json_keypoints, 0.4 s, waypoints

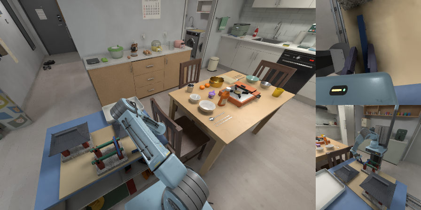R 459 16 29, 5 72 -69, 100 -7 0, 27. Base. Camera 13 141 810, 66 -39 -65, -51 -86 0
{"arm": {"points": [452.9, -70.2, 112.3, 435.7, 17.8, 29.2, 482.7, 14.5, 29.3]}, "base": [0.0, 0.0, 0.000]}

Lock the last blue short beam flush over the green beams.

{"arm": {"points": [453.0, -70.1, 112.4, 448.9, 16.9, 29.3, 469.8, 15.4, 29.3]}, "base": [0.0, 0.2, 0.000]}
